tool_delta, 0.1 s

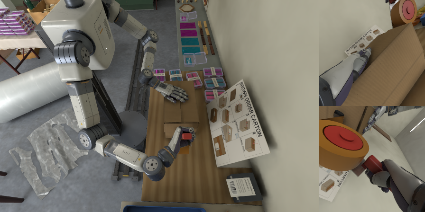R 134 588 253, 99 4 13, -12 -9 99, 0, tips 44 70 101, 17 33 81, 6 30 78, -8 25 76, -18 26 77. L 41 771 557, 38 91 -18, -82 42 39, 29, tips 53 -104 74, 27 -143 97, 5 -153 102, -18 -145 97, -40 -123 85. Base. Camera 1719, -4 82 56, 100 5 0

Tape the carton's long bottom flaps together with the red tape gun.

R500506502500501502500t499514486i500499499m500501497r499500498l506499492 L498506509495499501485t499501502i499503504m503512511r500502502l500500499 B500500500
